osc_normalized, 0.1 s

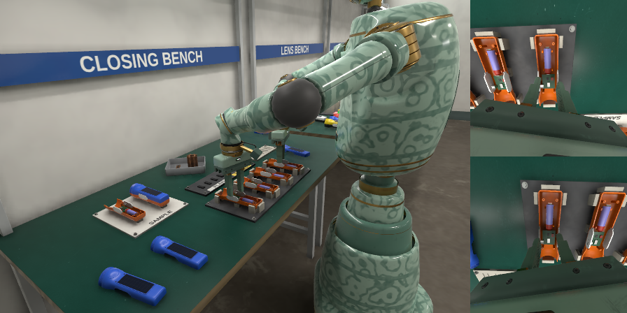R 351 -20 56, 0 -1 -100, 11 99 -1, 31. L 461 266 55, -1 0 -100, 59 81 -1, 31. Base. Camera 248 1013 452, 25 -90 -35, -97 -25 -5

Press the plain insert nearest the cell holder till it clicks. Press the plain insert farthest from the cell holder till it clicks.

[0.001, -0.002, 0.000, -0.005, 0.004, -0.001, 0.44, 0.000, 0.000, 0.000, 0.000, 0.000, 0.000, 0.44, 0.000, 0.000, 0.000]
